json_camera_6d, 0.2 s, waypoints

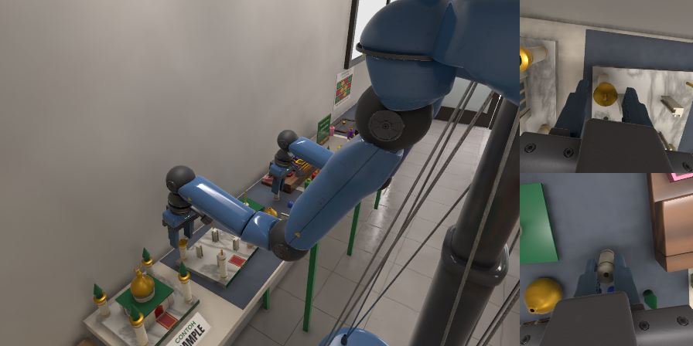R 68 63 1278, -14 80 58, 59 -40 70, 20. L -235 196 968, -14 80 59, 60 -40 69, 43. Base. Camera 754, -1 -86 -50
{"right": {"position": [0.068, 0.063, 1.278], "rotation": [-0.792, -0.440, 0.422, 0.595, -0.403, 0.696], "gripper": 0.020}, "left": {"position": [-0.235, 0.196, 0.968], "rotation": [-0.788, -0.446, 0.425, 0.601, -0.403, 0.691], "gripper": 0.043}, "base": [0.000, 0.000, 0.000]}

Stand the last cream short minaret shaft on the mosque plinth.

{"right": {"position": [0.064, 0.036, 1.257], "rotation": [-0.793, -0.440, 0.423, 0.595, -0.403, 0.696], "gripper": 0.000}, "left": {"position": [-0.235, 0.167, 0.946], "rotation": [-0.789, -0.464, 0.403, 0.594, -0.408, 0.694], "gripper": 0.018}, "base": [0.000, 0.000, 0.000]}
